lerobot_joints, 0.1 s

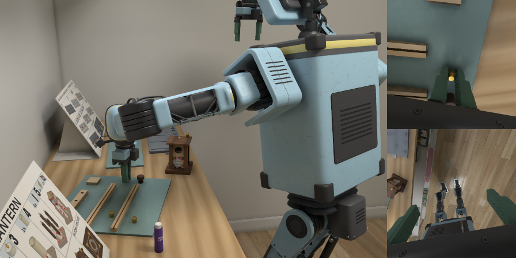R joints 135 23 -81 81 118 -115 67, 417 -113 491, 0 0 -100, 0 -100 0, 110. L joints 64 77 -71 99 79 -73 63, 390 484 25, 1 0 -100, 65 -76 0, 13. Torso joints 499. Base. Camera -634 963 578, 76 -57 -31, -60 -80 1
{"right_j1.pos": 134.5, "right_j2.pos": 22.9, "right_j3.pos": -80.5, "right_j4.pos": 80.9, "right_j5.pos": 118.5, "right_j6.pos": -114.7, "right_j7.pos": 67.0, "right_grip.pos": 100, "left_j1.pos": 64.1, "left_j2.pos": 76.9, "left_j3.pos": -71.2, "left_j4.pos": 99.3, "left_j5.pos": 78.5, "left_j6.pos": -73.1, "left_j7.pos": 63.1, "left_grip.pos": 12, "t1.pos": 499.5, "forward.pos": 0.0, "left.pos": 0.0, "turn_left.pos": 0.0}

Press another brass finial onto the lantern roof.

{"right_j1.pos": 134.5, "right_j2.pos": 22.9, "right_j3.pos": -80.5, "right_j4.pos": 80.9, "right_j5.pos": 118.5, "right_j6.pos": -114.7, "right_j7.pos": 67.0, "right_grip.pos": 100, "left_j1.pos": 64.1, "left_j2.pos": 76.8, "left_j3.pos": -71.3, "left_j4.pos": 99.2, "left_j5.pos": 78.5, "left_j6.pos": -73.0, "left_j7.pos": 63.0, "left_grip.pos": 0, "t1.pos": 499.4, "forward.pos": -0.1, "left.pos": 0.0, "turn_left.pos": 0.0}
